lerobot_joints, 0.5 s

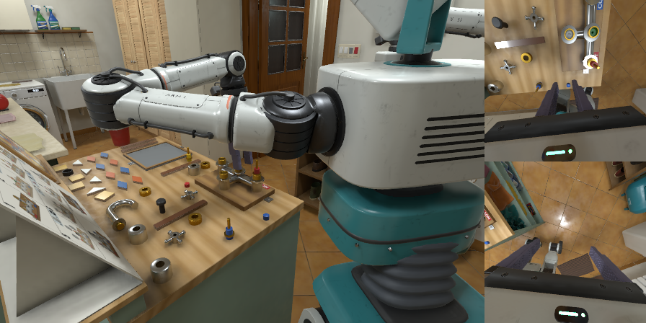R joints 128 50 -102 111 -61 97 -120, 384 -217 260, 0 0 -100, 0 -100 0, 128. L joints 108 72 -94 129 110 -95 96, 308 266 157, -10 -8 -99, 60 -80 1, 36. Torso joints 367. Base. Camera -369 388 481, 89 -16 -42, -18 -98 -2
{"right_j1.pos": 128.0, "right_j2.pos": 49.9, "right_j3.pos": -102.4, "right_j4.pos": 111.0, "right_j5.pos": -61.4, "right_j6.pos": 97.3, "right_j7.pos": -119.7, "right_grip.pos": 100, "left_j1.pos": 107.9, "left_j2.pos": 71.9, "left_j3.pos": -94.1, "left_j4.pos": 129.4, "left_j5.pos": 110.1, "left_j6.pos": -95.4, "left_j7.pos": 95.9, "left_grip.pos": 28, "t1.pos": 366.8, "forward.pos": 0.0, "left.pos": 0.0, "turn_left.pos": 0.0}

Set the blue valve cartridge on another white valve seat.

{"right_j1.pos": 128.0, "right_j2.pos": 49.8, "right_j3.pos": -102.4, "right_j4.pos": 111.0, "right_j5.pos": -61.4, "right_j6.pos": 97.4, "right_j7.pos": -119.6, "right_grip.pos": 100, "left_j1.pos": 100.7, "left_j2.pos": 94.9, "left_j3.pos": -96.9, "left_j4.pos": 135.4, "left_j5.pos": 108.5, "left_j6.pos": -97.4, "left_j7.pos": 76.4, "left_grip.pos": 28, "t1.pos": 366.8, "forward.pos": 0.1, "left.pos": 0.1, "turn_left.pos": 0.0}
